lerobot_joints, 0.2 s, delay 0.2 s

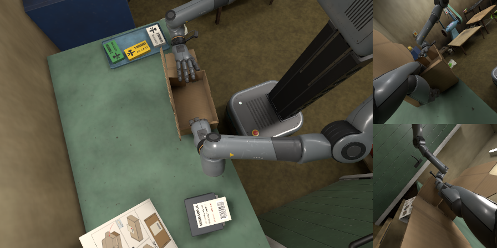R joints 18 24 -6 58 106 -78 -102, 526 -164 798, 14 64 -76, 15 74 65, 28, tips 58 103 74, 33 143 96, 6 153 102, -22 144 96. L joints 38 30 -37 64 97 -71 -84, 569 103 829, -1 -23 -97, 10 97 -23, 5, tips 17 -42 121, 25 -62 123, 6 -64 123, -14 -67 120. Torso joints 742. Base. Camera 699 295 1657, -10 -28 -96, -93 36 -1
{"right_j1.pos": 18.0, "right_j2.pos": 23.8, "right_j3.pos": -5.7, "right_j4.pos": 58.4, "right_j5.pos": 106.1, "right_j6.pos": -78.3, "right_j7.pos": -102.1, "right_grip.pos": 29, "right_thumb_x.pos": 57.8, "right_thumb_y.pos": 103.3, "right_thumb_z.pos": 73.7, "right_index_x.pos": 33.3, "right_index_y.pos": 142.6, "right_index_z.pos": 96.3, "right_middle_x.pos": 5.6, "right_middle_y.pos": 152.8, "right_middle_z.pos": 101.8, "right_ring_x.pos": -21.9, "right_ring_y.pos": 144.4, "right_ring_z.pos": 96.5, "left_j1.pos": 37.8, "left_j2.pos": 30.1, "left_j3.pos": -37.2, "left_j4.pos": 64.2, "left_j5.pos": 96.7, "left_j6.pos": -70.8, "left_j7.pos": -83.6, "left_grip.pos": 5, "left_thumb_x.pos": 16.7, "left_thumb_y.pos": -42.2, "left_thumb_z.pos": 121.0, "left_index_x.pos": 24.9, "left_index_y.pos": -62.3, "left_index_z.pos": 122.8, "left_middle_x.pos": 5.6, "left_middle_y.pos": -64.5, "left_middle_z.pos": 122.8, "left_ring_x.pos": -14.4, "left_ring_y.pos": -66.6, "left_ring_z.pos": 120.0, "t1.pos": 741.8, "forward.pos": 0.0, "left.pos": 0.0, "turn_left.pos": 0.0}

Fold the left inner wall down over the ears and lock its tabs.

{"right_j1.pos": 18.8, "right_j2.pos": 23.7, "right_j3.pos": -6.7, "right_j4.pos": 56.3, "right_j5.pos": 104.4, "right_j6.pos": -77.3, "right_j7.pos": -101.1, "right_grip.pos": 26, "right_thumb_x.pos": 57.6, "right_thumb_y.pos": 103.4, "right_thumb_z.pos": 73.7, "right_index_x.pos": 31.2, "right_index_y.pos": 136.0, "right_index_z.pos": 104.1, "right_middle_x.pos": 5.6, "right_middle_y.pos": 153.0, "right_middle_z.pos": 101.6, "right_ring_x.pos": -20.0, "right_ring_y.pos": 130.0, "right_ring_z.pos": 110.1, "left_j1.pos": 38.9, "left_j2.pos": 29.7, "left_j3.pos": -38.5, "left_j4.pos": 64.1, "left_j5.pos": 95.3, "left_j6.pos": -70.7, "left_j7.pos": -82.2, "left_grip.pos": 0, "left_thumb_x.pos": 20.7, "left_thumb_y.pos": -63.2, "left_thumb_z.pos": 110.9, "left_index_x.pos": 24.5, "left_index_y.pos": -53.6, "left_index_z.pos": 120.0, "left_middle_x.pos": 5.6, "left_middle_y.pos": -61.5, "left_middle_z.pos": 121.8, "left_ring_x.pos": -14.3, "left_ring_y.pos": -63.9, "left_ring_z.pos": 119.8, "t1.pos": 741.1, "forward.pos": 0.0, "left.pos": 0.0, "turn_left.pos": 0.0}
